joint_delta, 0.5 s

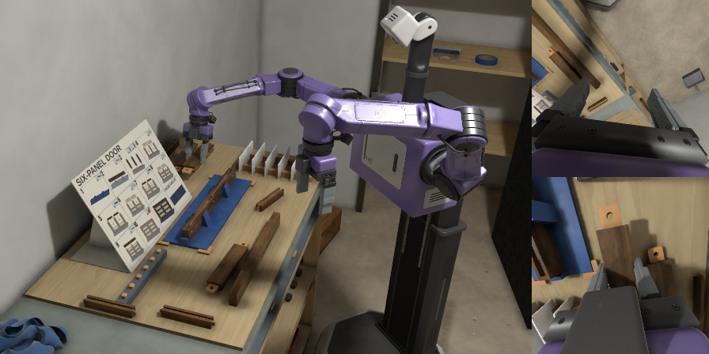R joints 104 77 71 79 -49 -90 -21, 532 -509 926, 18 19 -97, 72 -69 0, 44. L joints 152 29 37 76 -1 -114 61, 529 255 1192, 0 0 -100, 0 100 0, 94. Torso joints 721. Base. Camera 1187 1268 1924, -40 -77 -49, -89 45 3

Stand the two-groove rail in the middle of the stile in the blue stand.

R577537521726280508498490 L499500500499500500500500 B500500500
